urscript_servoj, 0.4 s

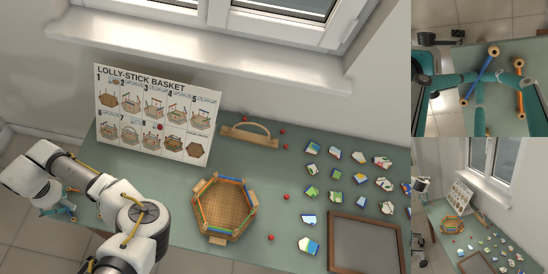R joints 58 5 -97 80 -121 76 -72, 364 137 13, 0 0 -100, 89 -45 0, 0, tips 0 -9 198, 4 2 199, -3 3 199. Torso joints 458. Base. Camera 287 -320 972, 46 12 -88, 36 -93 6
servoj([1.0092, 0.0921, -1.6932, 1.3977, -2.1140, 1.3233, -1.2643])
rq_move(255)
set_thumb([0.000, -0.009, 0.198])
set_index([0.004, 0.002, 0.199])
set_middle([-0.003, 0.003, 0.199])
set_torso([0.458])
set_base([0.000, 0.000, 0.0000])

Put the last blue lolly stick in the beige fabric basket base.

servoj([1.0733, 0.1418, -1.6525, 1.5040, -2.0593, 1.4008, -1.1956])
rq_move(178)
set_thumb([0.000, 0.021, 0.184])
set_index([-0.033, -0.019, 0.175])
set_middle([0.033, -0.020, 0.174])
